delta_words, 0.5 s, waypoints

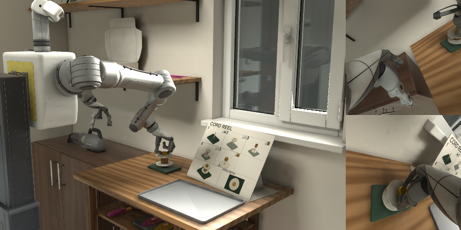R -46 588 1996, -2 100 1, 99 2 13, 13, tips 16 29 122, 19 69 123, 7 47 70, -11 46 62. L -388 456 2085, -1 100 0, -61 0 -79, 104, tips 9 11 133, 26 -112 135, 7 -113 135, -11 -43 71. Base. Camera 673, 0 19 98, 100 1 0

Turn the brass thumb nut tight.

R right 0 tipnear 1 cw 13 close 13t501519495i503483493m500502498r499501498 L right 0 close 1t500500500i500500501m500501499r500500500 B500500500
